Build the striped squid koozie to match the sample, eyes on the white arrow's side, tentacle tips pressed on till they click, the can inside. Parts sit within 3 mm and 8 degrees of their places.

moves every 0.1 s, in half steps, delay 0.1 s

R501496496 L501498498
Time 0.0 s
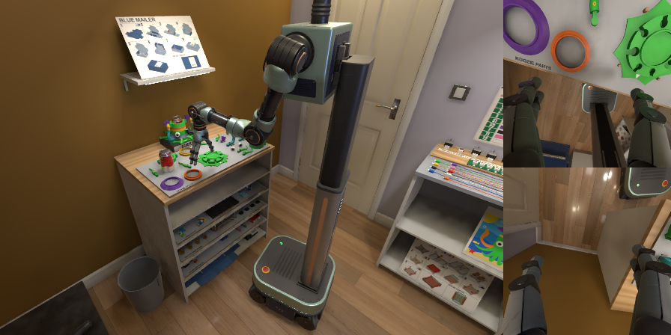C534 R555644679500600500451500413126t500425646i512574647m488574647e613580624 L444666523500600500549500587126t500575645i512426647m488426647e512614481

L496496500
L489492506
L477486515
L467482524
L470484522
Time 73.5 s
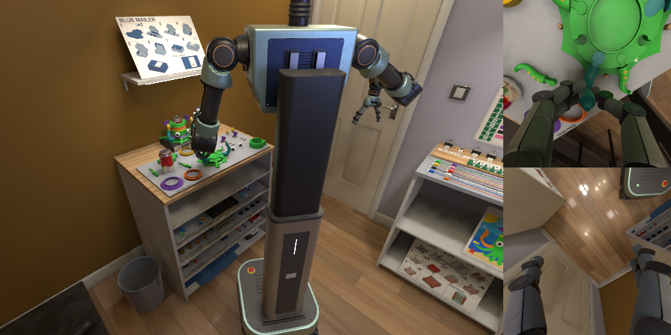C534 R669644588500600500401500483126t500425646i512574647m488574647e663581509 L441679542493600494600507497007t500512645i512490646m488486646e458617467

L498506495505500498500
L495512490510500495500
L495512491510500495500
L497510492508500497500
L498506495
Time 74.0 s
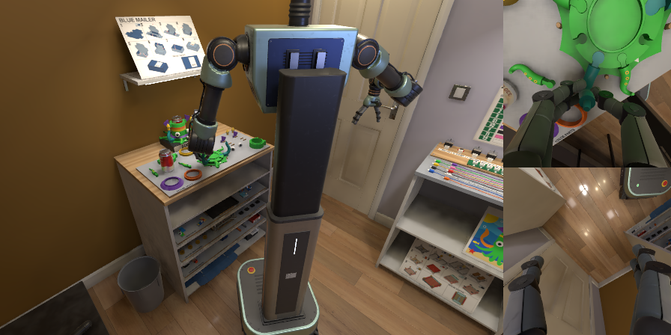C534 R669644588500600500401500483126t500425646i512574647m488574647e663581509 L440681541496600500600504497007t500512645i512491646m488486646e456617463

L499504497
hold
hold
L499500497
hold
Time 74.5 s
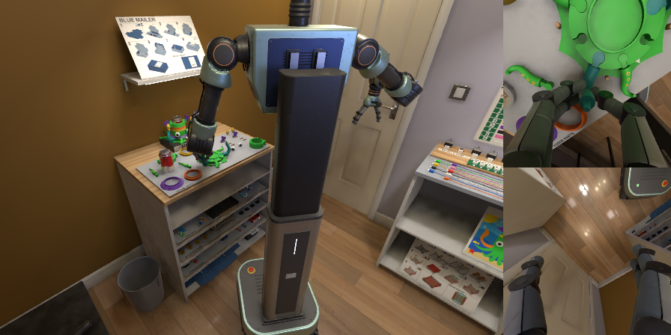C534 R669644588500600500401500483126t500425646i512574647m488574647e663581509 L440682541496600501600504497007t500512645i512491646m488486646e456617462

hold
hold
Lt500492496i500505498m500508497
Lt500501500i500501500m500501500
Lt500502500i500498500m500499500
Lt500502500i500497500m500497500
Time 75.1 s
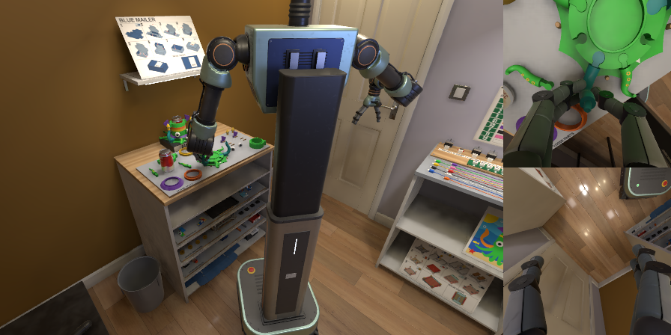C534 R669644588500600500401500483126t500425646i512574647m488574647e663581509 L440682541496600501600504498009t500514645i512490646m488486646e456617462

Lt500503500i500496500m500496500
Lt500507500i500489500m500492500
Lt500507500i500489500
Li500492500m500497500
hold
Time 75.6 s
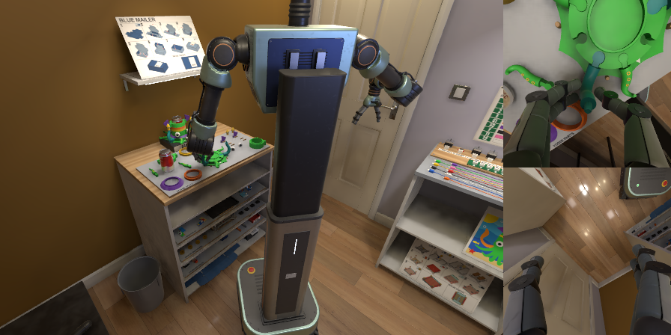C534 R669644588500600500401500483126t500425646i512574647m488574647e663581509 L440682541496600501600504498026t500522645i512480646m488478646e456617462

hold
hold
hold
L499490497
L499476497
L499454497500504500500
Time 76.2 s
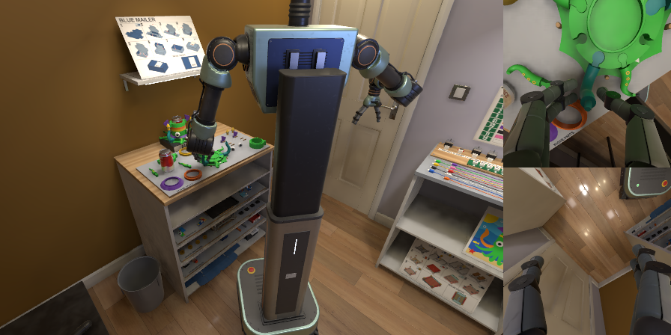C534 R669644588500600500401500483126t500425646i512574647m488574647e663581509 L440680541496600501600504498028t500523645i512478646m488478646e455616462

L495438496500510500500
L482444486500534500500
L471462476499562497500
L463490468499578497500
L459512467499586497500
